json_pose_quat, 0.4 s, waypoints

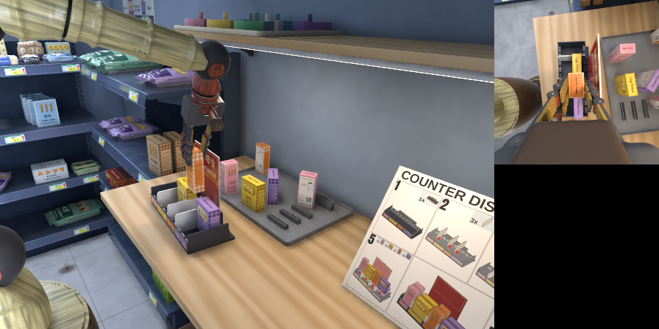R 519 3 222, 8 40 -91, 98 -20 0, 31. Base. Camera 21 -724 565, 63 67 -39, 73 -68 2
{"arm": {"position": [0.519, 0.003, 0.222], "rotation": [0.131, -0.758, -0.619, -0.160], "gripper": 0.031}, "base": [0.000, 0.000, 0.000]}

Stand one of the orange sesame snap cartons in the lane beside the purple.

{"arm": {"position": [0.521, 0.001, 0.171], "rotation": [0.136, -0.760, -0.614, -0.163], "gripper": 0.024}}
